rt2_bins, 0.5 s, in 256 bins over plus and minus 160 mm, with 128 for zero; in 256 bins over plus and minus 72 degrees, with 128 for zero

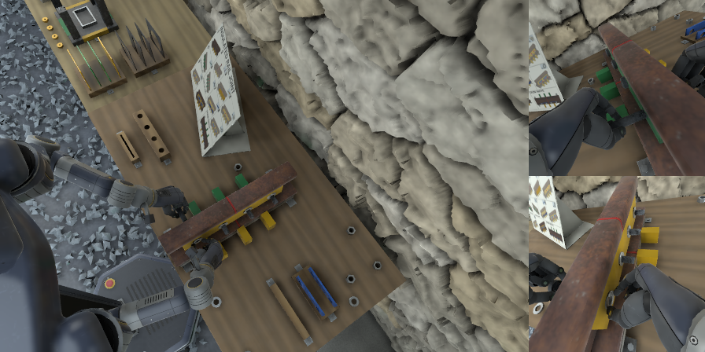R 357 -39 88, -19 71 -68, 97 1 -26, 11, tips 15 28 124, 15 65 126, 7 43 74, -10 41 66, -21 39 59. L 355 85 93, 2 -29 -96, -100 -1 -2, 3, tips 15 -35 124, 16 -60 125, 7 -45 63, -10 -43 56, -22 -42 51. Base. Camera 321 -341 1286, 27 30 -91, 83 -55 7

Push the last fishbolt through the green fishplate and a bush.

0 128 128 128 128 128 128 224 128 128 128 128 128 128 128 128 128 128 128 128 128 128 128 128 109 125 124 128 128 255 128 128 128 128 128 128 128 128 128 128 128 128 128 128 128 128 128 128
